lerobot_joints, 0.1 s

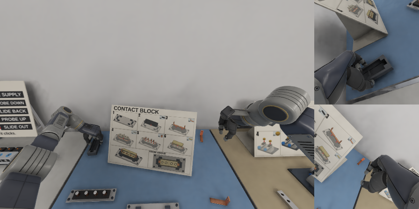R joints 65 83 -54 112 71 -98 37, 458 -278 229, 0 0 -100, 100 0 0, 9, tips 15 29 124, 15 64 126, 6 44 74, -10 40 66, -22 39 59. L joints 27 80 -50 5 85 -95 -108, 615 346 18, 0 0 -100, -9 100 0, 27, tips 15 -16 124, 15 -73 125, 6 -43 74, -10 -40 66, -22 -39 59. Torso joints 570. Base. Camera 124 -3 574, 86 -2 -52, -3 -100 0
{"right_j1.pos": 65.1, "right_j2.pos": 83.1, "right_j3.pos": -53.6, "right_j4.pos": 112.1, "right_j5.pos": 71.3, "right_j6.pos": -98.2, "right_j7.pos": 36.9, "right_grip.pos": 10, "right_thumb_x.pos": 14.9, "right_thumb_y.pos": 29.5, "right_thumb_z.pos": 124.3, "right_index_x.pos": 15.3, "right_index_y.pos": 63.9, "right_index_z.pos": 125.7, "right_middle_x.pos": 6.1, "right_middle_y.pos": 43.9, "right_middle_z.pos": 74.5, "right_ring_x.pos": -9.8, "right_ring_y.pos": 40.1, "right_ring_z.pos": 66.3, "right_little_x.pos": -21.7, "right_little_y.pos": 38.6, "right_little_z.pos": 59.3, "left_j1.pos": 27.0, "left_j2.pos": 80.4, "left_j3.pos": -50.3, "left_j4.pos": 4.7, "left_j5.pos": 85.2, "left_j6.pos": -95.4, "left_j7.pos": -108.4, "left_grip.pos": 28, "left_thumb_x.pos": 15.2, "left_thumb_y.pos": -16.5, "left_thumb_z.pos": 124.4, "left_index_x.pos": 15.2, "left_index_y.pos": -72.8, "left_index_z.pos": 125.4, "left_middle_x.pos": 6.0, "left_middle_y.pos": -43.4, "left_middle_z.pos": 73.7, "left_ring_x.pos": -10.0, "left_ring_y.pos": -40.0, "left_ring_z.pos": 65.5, "left_little_x.pos": -21.5, "left_little_y.pos": -39.2, "left_little_z.pos": 58.9, "t1.pos": 569.7, "forward.pos": 0.0, "left.pos": 0.0, "turn_left.pos": 0.0}

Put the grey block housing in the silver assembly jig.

{"right_j1.pos": 65.1, "right_j2.pos": 83.1, "right_j3.pos": -53.6, "right_j4.pos": 112.2, "right_j5.pos": 71.4, "right_j6.pos": -98.2, "right_j7.pos": 36.9, "right_grip.pos": 10, "right_thumb_x.pos": 14.8, "right_thumb_y.pos": 29.1, "right_thumb_z.pos": 124.4, "right_index_x.pos": 14.8, "right_index_y.pos": 64.5, "right_index_z.pos": 125.3, "right_middle_x.pos": 5.9, "right_middle_y.pos": 43.6, "right_middle_z.pos": 73.6, "right_ring_x.pos": -9.8, "right_ring_y.pos": 40.9, "right_ring_z.pos": 65.9, "right_little_x.pos": -21.4, "right_little_y.pos": 39.1, "right_little_z.pos": 59.1, "left_j1.pos": 28.1, "left_j2.pos": 80.3, "left_j3.pos": -50.1, "left_j4.pos": 7.5, "left_j5.pos": 85.1, "left_j6.pos": -96.2, "left_j7.pos": -106.7, "left_grip.pos": 11, "left_thumb_x.pos": 17.2, "left_thumb_y.pos": -45.5, "left_thumb_z.pos": 117.4, "left_index_x.pos": 18.2, "left_index_y.pos": -45.8, "left_index_z.pos": 116.4, "left_middle_x.pos": 6.0, "left_middle_y.pos": -43.4, "left_middle_z.pos": 71.4, "left_ring_x.pos": -10.0, "left_ring_y.pos": -39.8, "left_ring_z.pos": 62.9, "left_little_x.pos": -20.5, "left_little_y.pos": -39.1, "left_little_z.pos": 56.2, "t1.pos": 569.7, "forward.pos": 0.0, "left.pos": 0.0, "turn_left.pos": 0.0}
